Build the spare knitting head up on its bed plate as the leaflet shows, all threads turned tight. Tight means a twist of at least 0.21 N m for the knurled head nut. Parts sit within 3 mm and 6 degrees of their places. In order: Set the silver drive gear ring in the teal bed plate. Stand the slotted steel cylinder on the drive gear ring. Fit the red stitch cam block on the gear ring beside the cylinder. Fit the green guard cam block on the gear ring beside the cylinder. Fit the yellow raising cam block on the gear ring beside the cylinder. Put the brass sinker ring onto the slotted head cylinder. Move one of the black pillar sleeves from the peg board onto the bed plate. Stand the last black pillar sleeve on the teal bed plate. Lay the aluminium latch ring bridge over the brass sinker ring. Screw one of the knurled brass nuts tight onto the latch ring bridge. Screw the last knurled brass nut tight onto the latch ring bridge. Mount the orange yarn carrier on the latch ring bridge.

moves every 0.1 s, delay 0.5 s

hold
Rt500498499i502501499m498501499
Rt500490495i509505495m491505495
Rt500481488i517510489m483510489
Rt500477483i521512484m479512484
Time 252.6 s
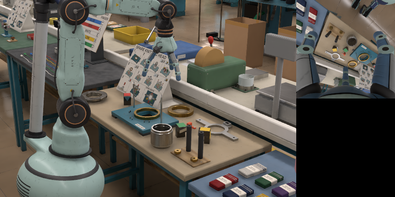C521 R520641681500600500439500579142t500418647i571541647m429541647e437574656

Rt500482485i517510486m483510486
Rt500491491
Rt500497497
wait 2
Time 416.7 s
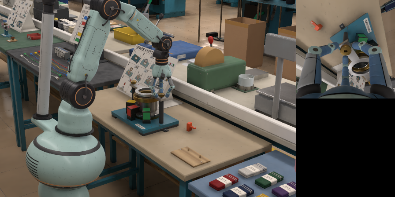C521 R518693760500600500404500527041t500472647i524514647m475514646e459581719

R500500500500547500500t500503498i496498498m504498498
R500500500500558500500t500509496i489494495m511494495
R500500500500559500500t500514494i483491491m517490491
R500500500500559500500t500515493i481491489m517489490
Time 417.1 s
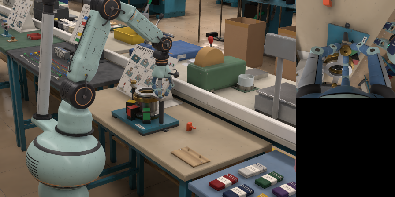C521 R518694760500600500406500466029t500478647i520511646m480512646e460582719

R500500500500559500500
R500499500501560500500t500513494i482492490m516490491
R500499501501560500500t500512494i482493491
R500499501500559500500
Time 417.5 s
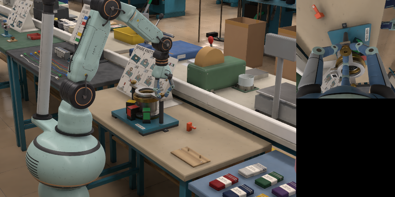C521 R519694760500600500410500543024t500481646i518509646m482511645e460582719

R500499501500559500500i483493491m515491492
R501499500500560500500
R501499500500560500500
R501499500501559500500
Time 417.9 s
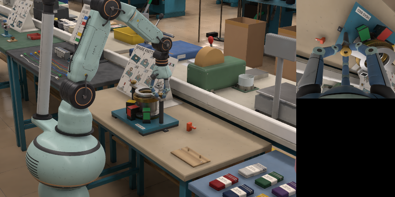C521 R518694760500600500466500594023t500481645i518509645m483510645e459582719

R501499500501559500500
R501499500500560500500i482493490m516491491
R501499500500559500500
R501499500500559500500
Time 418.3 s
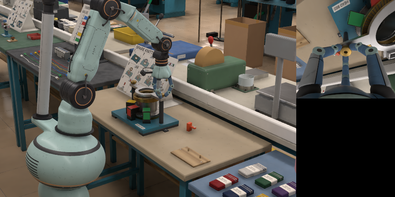C521 R518694760500600500553500585023t500481645i518509645m483510645e460582719

R501499499500559500500
R501499499500559500500
R500499499501559499500
R500499499500560499500t500514494i481493491m517491491
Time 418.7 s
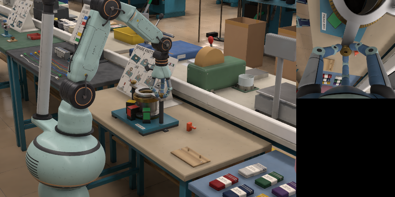C521 R518694760500600500599500512023t500481645i518509645m483510645e460582719

R500499499500560500500
R500499499500559500500
R500499499500559500500
R500499499500559500500t500513494i482494491m516491492
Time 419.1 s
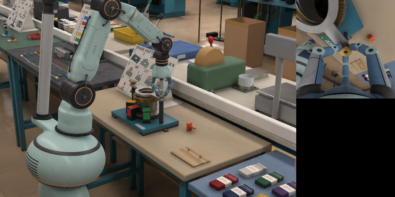C521 R518694760500600500572500430023t500481645i518509645m482510645e460582719

R500499499500555500500t500512494i483494491m515492492
R500499499500534500500t500511495i484494492
R499499500500512500500i485495492m514493492
Rt500510495m514493493
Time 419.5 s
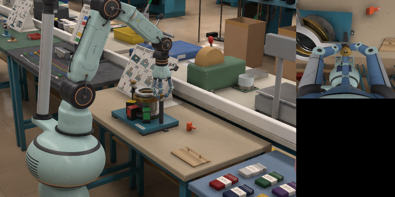C521 R519694760500600500490500401023t500481646i518509646m482510645e460582719

Rt500508496i487496494m511494494
Rt500507497i489497496m509495496
R500498499t500502499i496499499m503498499
R500497499500496500500t500499500i501500500m499501500
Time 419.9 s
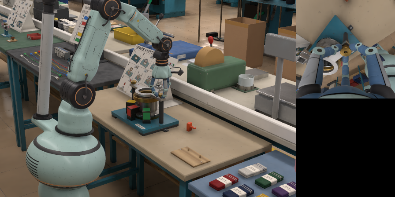C521 R519694760500600500432500426024t500481646i517510646m482510645e460582719

R499497500500475500500t500497500i503502500m498502500
R499497500500453500500t500496500i504503500m497503500
R500499500500443500500t500493500i505503500m495504500
R500500500500441500500m496502500
R500500500500440500500
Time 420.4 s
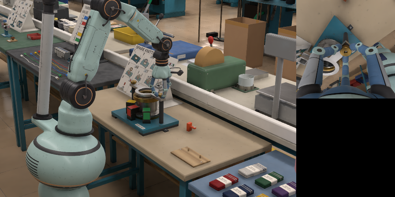C521 R519694760500600500433500426026t500480646i518510646m481510646e460582719

R500500500500441500500m499500501
R500500500500441500500t500500501i501501501
R500500500500441500500
R500500500500441500500
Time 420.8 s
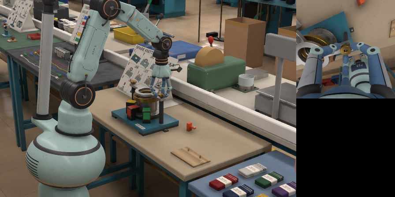C521 R518693760500600500496500400037t500474646i522513646m477514646e459581718

R500500500500441500500
R500500500500441500500
R500500500499441500500
R500500500499441500500
